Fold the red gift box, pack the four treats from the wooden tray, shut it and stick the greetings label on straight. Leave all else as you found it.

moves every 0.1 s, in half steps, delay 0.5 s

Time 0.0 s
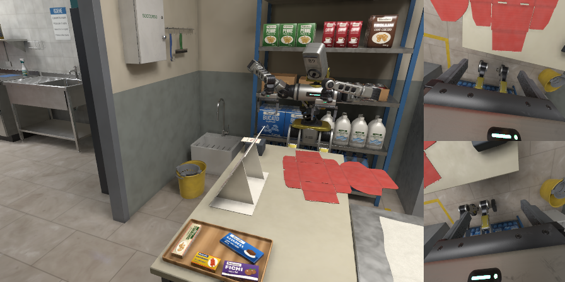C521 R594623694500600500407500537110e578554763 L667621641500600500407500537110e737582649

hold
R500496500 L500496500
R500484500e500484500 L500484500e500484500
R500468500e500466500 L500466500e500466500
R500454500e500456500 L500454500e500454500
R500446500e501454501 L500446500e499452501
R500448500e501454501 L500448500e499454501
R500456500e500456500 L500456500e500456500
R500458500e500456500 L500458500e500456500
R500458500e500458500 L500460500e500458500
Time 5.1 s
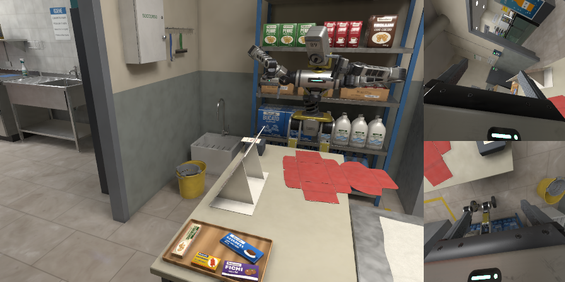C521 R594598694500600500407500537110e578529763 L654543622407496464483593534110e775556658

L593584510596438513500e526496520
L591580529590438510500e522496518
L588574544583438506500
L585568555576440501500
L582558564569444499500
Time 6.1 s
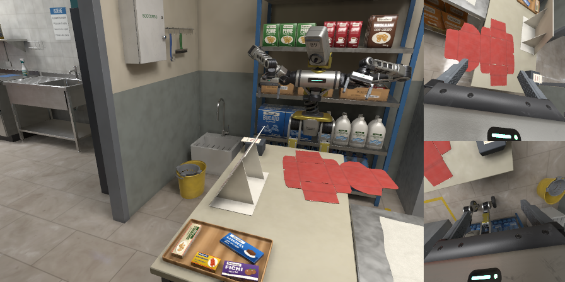C521 R594597694500600500407500537110e578529763 L699580621461577449409473530110e788555667

L551508556532470485500
L541504549526474487500
L535502541520478487500
L530500533516484488500
L521498524513488491500
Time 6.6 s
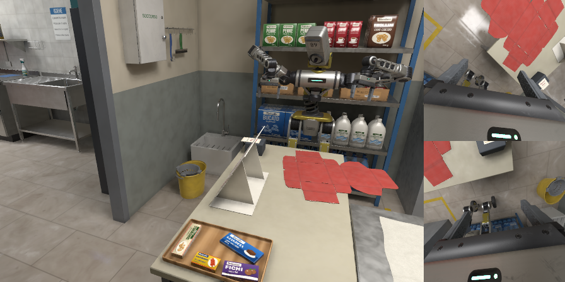C521 R594597694500600500407500537110e578529763 L717588640484596478405479477110e792556670

L515498516509492495500
L507500507
L503500503
hold
hold
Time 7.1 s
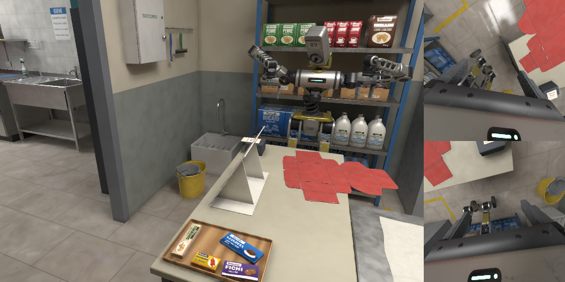C521 R594597694500600500407500537110e578529763 L728589652499600498411498454110e794556673

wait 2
R500500500499504499500
R503502500499508496500
R504502502499514493500
R506502503498518491500
R507502502495524488500
R510502502495530486500e498506515
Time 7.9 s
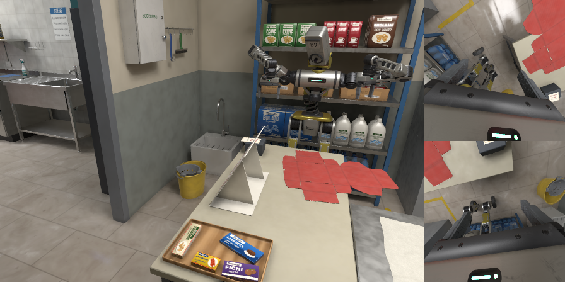C521 R594597694500600500407500537110e578529763 L729589653500600500412500453110e795556673

R511502501498534483500e499504517
R514502501498538480500e496508520
R514502501497544476500e493514522
R516500499497548473500e492516526
R517498498500552470500e492518526
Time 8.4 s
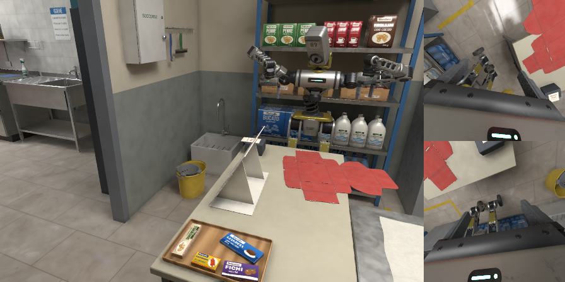C521 R595598694507600497414507550110e577531765 L729589653500600500412500453110e795556673

R519496494502556466500e492520526
R520494493503560462500e493522528
R520490490505562458500e491526529
R520488487508564452500e491528529
R521486484512566448500e490530528
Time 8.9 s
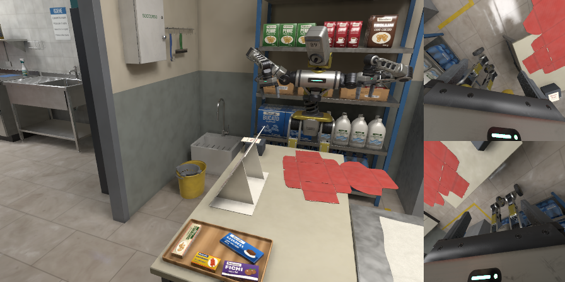C521 R599598694524596489442524578110e576533771 L729589653500600500412500453110e795556673

R519482483516568443500
R519478480519568437500
R517476477523566433500
R513474475528564426500e489544521
R508474474531562421500e488554522
